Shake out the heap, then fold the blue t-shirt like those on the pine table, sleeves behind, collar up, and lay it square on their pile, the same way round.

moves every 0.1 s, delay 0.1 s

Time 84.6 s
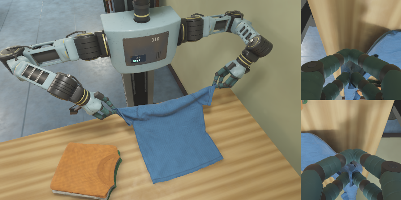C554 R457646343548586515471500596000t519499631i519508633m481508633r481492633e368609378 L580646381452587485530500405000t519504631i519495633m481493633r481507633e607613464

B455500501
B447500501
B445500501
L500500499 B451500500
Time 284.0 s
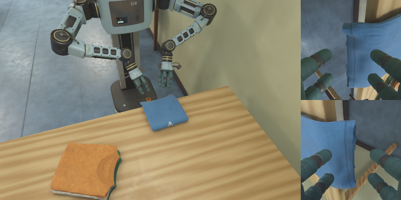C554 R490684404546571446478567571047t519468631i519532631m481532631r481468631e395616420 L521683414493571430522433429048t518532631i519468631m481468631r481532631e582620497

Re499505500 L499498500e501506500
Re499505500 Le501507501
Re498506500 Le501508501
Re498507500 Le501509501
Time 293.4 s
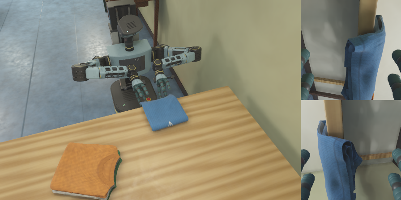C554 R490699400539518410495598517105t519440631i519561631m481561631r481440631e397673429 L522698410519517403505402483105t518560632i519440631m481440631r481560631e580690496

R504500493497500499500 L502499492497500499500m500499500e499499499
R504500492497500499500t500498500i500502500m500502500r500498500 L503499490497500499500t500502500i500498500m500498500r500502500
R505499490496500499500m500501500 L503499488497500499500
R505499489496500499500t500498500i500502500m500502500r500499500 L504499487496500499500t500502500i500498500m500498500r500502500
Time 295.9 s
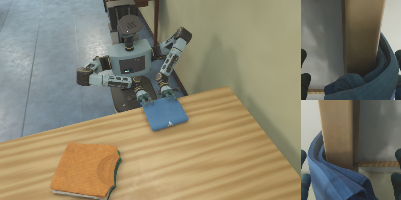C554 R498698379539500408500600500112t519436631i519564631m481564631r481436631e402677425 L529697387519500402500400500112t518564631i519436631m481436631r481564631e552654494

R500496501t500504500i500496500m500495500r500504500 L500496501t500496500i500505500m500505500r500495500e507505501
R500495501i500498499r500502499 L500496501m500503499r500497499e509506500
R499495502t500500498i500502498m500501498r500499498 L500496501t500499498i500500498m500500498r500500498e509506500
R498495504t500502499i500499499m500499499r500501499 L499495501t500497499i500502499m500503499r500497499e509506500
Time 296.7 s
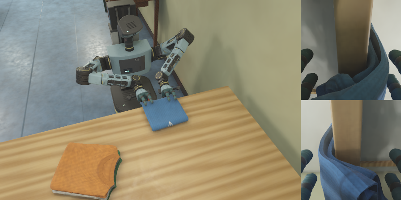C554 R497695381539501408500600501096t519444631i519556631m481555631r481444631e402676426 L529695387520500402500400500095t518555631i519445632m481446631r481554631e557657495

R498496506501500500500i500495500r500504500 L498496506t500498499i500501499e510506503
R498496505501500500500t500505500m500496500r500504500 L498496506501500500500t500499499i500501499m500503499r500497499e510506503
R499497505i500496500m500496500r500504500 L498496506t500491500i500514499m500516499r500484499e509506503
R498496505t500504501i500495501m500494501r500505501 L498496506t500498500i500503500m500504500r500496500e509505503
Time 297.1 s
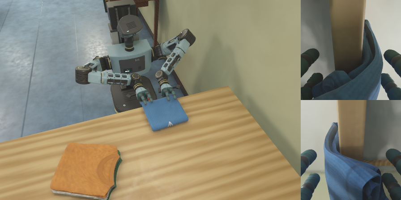C554 R497695382539502408499600502087t519449631i519552631m481551631r481448631e401676427 L529694388519500402500400500082t518550632i519452632m481453632r481548632e560659496

R498496506t500513500i500479500m500479500r500520500 L498496506501500501500t500489500i500514499m500514499r500486499e508506503
R498496505501500500500t500504500i500496500m500496500r500504500 L498497507t500500499i500496499m500493499r500506499e508505503
R498497505i500498499r500502499 L497496508e508505504
R498497505t500500499i500501499m500501499r500499499 L497496508501500500500t500502500i500495500m500493500r500507500e508505504
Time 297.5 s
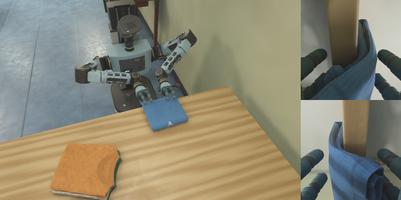C554 R496693384539503408499600502064t519459631i519540632m481538632r481461632e400675427 L528693390520502402501400498062t518540632i519463632m481465631r481536631e563660498

R499497504t500502500 L497496509i500498500r500503500e508506504
R499496503501500500500t500501500i500499500m500500499r500500499 L497497509501500500500m500501500r500499500e508506504
R499496503t500505500i500493500m500494500r500507500 L497496510501500501500t500495500i500508500m500508500r500492500e508505505
R499496503501500501500t500501500i500499500m500499500r500501500 L497496510502500501500t500496500i500504500m500505500r500495500e508505505
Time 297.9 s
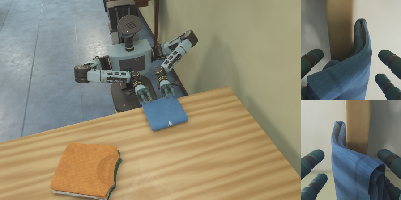C554 R496693385539503408499600503067t519459631i519542631m481540631r481459631e400674427 L528692393520503402501400497069t518543631i519458631m481458631r481542631e565662499

R499496503501500501500t500506500i500491500m500490500r500509500 L497496508t500496500i500504500r500497500e507505504
R499496503i500497500m500497500r500503500 L497496506t500494499i500510499m500510499r500490499e507506502
R499496503501500500500t500507499i500490499m500490499r500510499 L498496503501500500500t500496500i500503500m500502500r500498500e506506500
R499496503502500500500t500504500i500497500m500498500r500503500 L499496503t500493499i500510499m500511499r500489499e506506500
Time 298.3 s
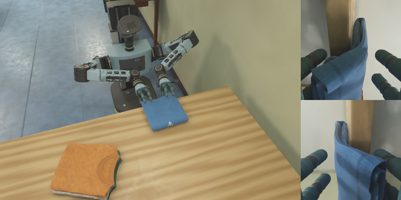C554 R495691386539505408498600505056t519464631i519536631m481535631r481465631e400673428 L527691396520505402502400495058t518537631i519463631m481464631r481536631e568664501

R499495502t500506499i500491499m500491499r500509499 L499495503501500500500t500497500i500501500m500501500r500499500
R499495502t500503500i500498500m500499500r500502500 L499495503t500494499i500510498m500510499r500490499
R499496501501500500500t500505500i500492499m500492499r500508499 Lt500498500i500501500m500500501r500500501
R499496501t500503501i500499501m500499501r500501501 L499496501501500500500t500495499i500509499m500508499r500492499
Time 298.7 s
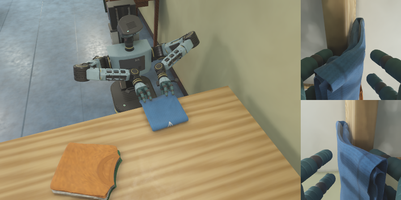C554 R495690387539507408498600507043t519470630i519529631m481529630r481471630e399673428 L526690397520507402502400494046t518532631i519470631m481470631r481529631e569665501

R499496501t500504500i500492499m500493499r500507499 L499496501t500498501i500500501m500500501r500500501
R500496501501500501500i500498501m500499501r500501501 L499496501t500494499i500508498m500509498r500491498
R500496501t500505499i500492499m500492499r500508499 L499496501t500497501i500500501m500500501r500500501
R500496501t500504501i500499501m500498501r500502501 L499496501501500500500t500495499i500509498m500509498r500491498
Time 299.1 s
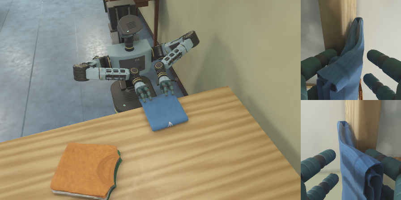C554 R495689387539508408498600508034t519474631i519524631m481524630r481476630e399672429 L526689397520508402502400493036t518527631i519475630m481475631r481525631e569664502

Rt500506499i500491498m500491498r500509498 Lt500497501i500500501m500500501r500500501
Rt500503501i500499501m500499501r500501501 Lt500494499i500508498m500509498r500491498
R499499500501500500500t500504499i500493499m500494499r500506499 L499500500t500497501i500500501m500500501r500500501
Rt500509498i500486496m500487496r500513496 L499500500501500501500t500493498i500510497m500511497r500489497
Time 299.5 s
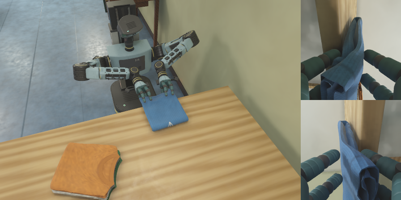C554 R495688387539509408497600508023t519479630i519519630m481519630r481481630e399672429 L526688397520508402502400492026t518522631i519480630m481480630r481520630e569664502

R499500501t500502499i500497499m500497499r500503499 Lt500484494i500524490m500524490r500476490
Rt500508498i500488496m500488496r500512496 L499500501t500475488i500536480m500536479r500464479
R499500501501500500500t500514494i500480490m500480490r500520490 Lt500478489i500532481m500532480r500468480
R499501501t500522490i500471482m500470482r500530482 L499501501501500500500i500527483
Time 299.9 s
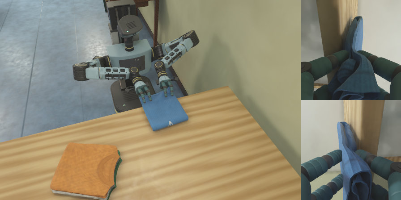C554 R495688387539510408497600509011t519485629i519511629m481512629r481488629e399672429 L526688397520509402503400491004t518512628i519492626m481490628r481509628e569664502

R499503501t500522489i500471480m500469480r500532479 L499503501t500480490i500528482m500531480r500469480
R499504502i500470479m500469479r500533478 L499504502m500531479r500469479
Rt500521488 L499504502m500532479
R500502501m500469479 Lt500479489i500529481
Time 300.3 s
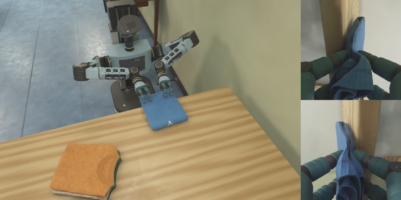C554 R495689387539510409497599510003t518489628i519508628m481509628r481489628e398672429 L526689397520510402503401490003t518512628i519493627m481490628r481509628e569664502

Lr500468479
Lm500532478
Lr500468478
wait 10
R499498501 L500498500
R499494501e500494501 L500494500e500495500
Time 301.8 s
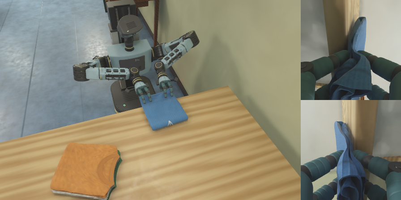C554 R495690387539510409497599510003t518489628i519507628m481509628r481490628e399672429 L526690397520510402503401490003t518512628i519493627m481490628r481509628e569664502

R499490501e500489501 L499490500e500490500
R500486501e500485500 L499486501e500485500
R500482501e501482500 L499483501e500482499
R500478501e500479499 L499478501e500478500
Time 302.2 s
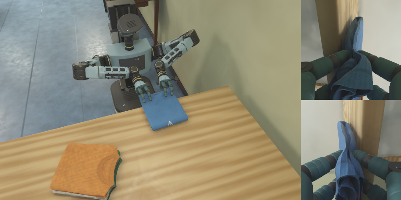C554 R495687387539510409497599510003t518489628i519507628m481509628r481490629e399669429 L526687397519510402503401490003t518512628i519493627m481490628r481509628e569662502

R499474501e500476500 L500474501e500476500
R499471501e499474500 L499471501e500474501
R499469500e499473501 L500469501e500474501
R499469500e500474500 L499470501e500474501
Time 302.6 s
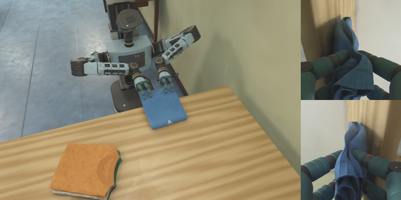C554 R495679387539511409497599510003t518489628i519507628m481509628r481490629e399662429 L526679397520510402503401490003t518512628i519493627m481490628r481509628e569654502

R499472501e500475500 L499472501e500475500
R499474501e500476499 L499474501e500475500
R500475501e500475499 L500474501e500475499
R500474501e501474499 L500474501e500474499
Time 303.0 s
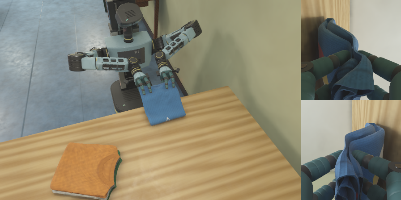C554 R495670387539511409497599510003t518489628i519507628m481509628r481490629e398653429 L526670397520510402503401490003t518512628i519493627m481490628r481509628e569645502

R500473501e500473500 L499473501e500474499
R499472501e500474500 L499473500e500474500
R499473501e500475500 L499473500e500475500
R499475500e500476499 L499474501e500475500
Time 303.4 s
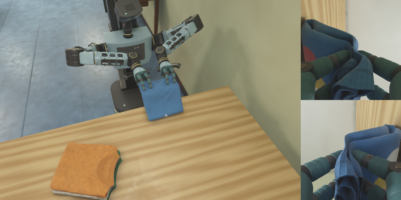C554 R495660387539510409497599510003t518489628i519507628m481509628r481490629e398644429 L526660397520510402503401490003t518512628i519493627m481490628r481509628e569636502

R499476500e500476499 L499475501e501475499
R499474501e500475499 L500474501e501474500
R499473501e500474500 L500473501e500474500
R500473501e500474500 L499473501e500475500
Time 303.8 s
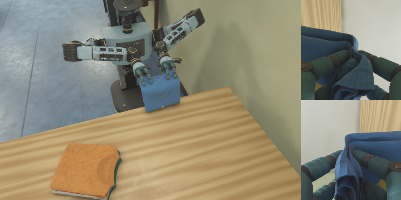C554 R495652387539511409497599510003t518489628i519507628m481509628r481490629e398635429 L526652397519510402503401490003t518512628i519493627m481490628r481509628e569628502

R500474501e500475500 L499474501e500475500
R500476501e501476499 L499476501e500476499
R499476501e500476499 L499476501e500476499
R499475501e500476499 L499476501e501476499
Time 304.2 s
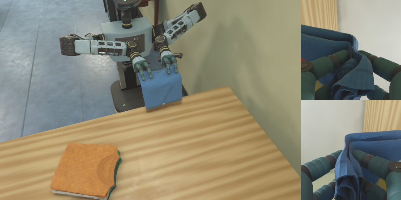C554 R495643387539510409497599510003t518489628i519507628m481509628r481490629e398626429 L526643397519510402503401490003t518512628i519493627m481490628r481509628e568619502

R499474501e500475499 L500474501e500475499
R499472501e500474500 L500472501e500474500
R499473501e500474500 L499472501e500474500
R499473501e500475500 L499473501e500475500
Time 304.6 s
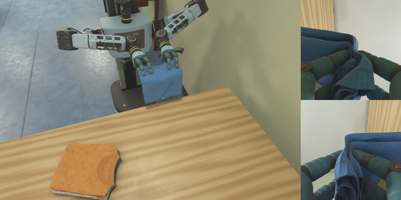C554 R495635387539511409497599510003t518489628i519507628m481509628r481489629e398618429 L526634397520510402503401490003t518512628i519493627m481490628r481509628e569610502

R499475501e500476499 L499475501e500475499
R500475501e501475499 L499475501e500475499
R500474501e501475499 L499474501e500474499
R500474501e500474500 L499474501e500474499
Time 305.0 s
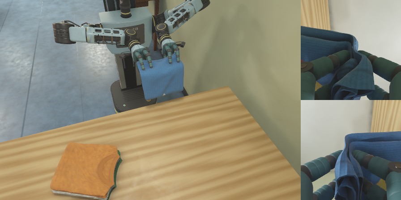C554 R495626387539510409497599510003t518489628i519507628m481509628r481489629e398609429 L526626397520510402503401490003t518512628i519493627m481490628r481509628e569602502

R499473501e500475500 L500473501e500474500
R499474501e500475500 L500475501e500475499
R499474501e500475499 L499474501e500475499
R499473501e500475500 L499473501e500474499
